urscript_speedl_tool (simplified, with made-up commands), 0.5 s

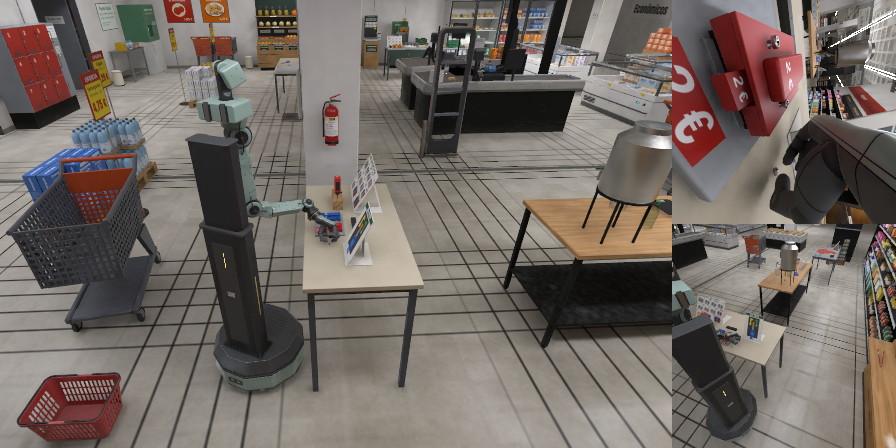R -43 1257 1849, 5 70 -71, 100 0 8, 7, tips 22 38 128, 24 75 131, 7 52 89, -13 49 80. Base. Camera 2133, 0 52 85, 100 0 0

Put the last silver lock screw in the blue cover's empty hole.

speedl(in_tool([0.015, 0.001, 0.012, 0.00, -0.07, 0.01]), a=5)
rq_move(240)
set_thumb([0.000, 0.000, 0.000])
set_index([0.000, 0.000, 0.000])
set_middle([0.000, 0.000, 0.000])
set_ring([0.000, 0.000, 0.000])
set_base([0.000, 0.000, 0.000])
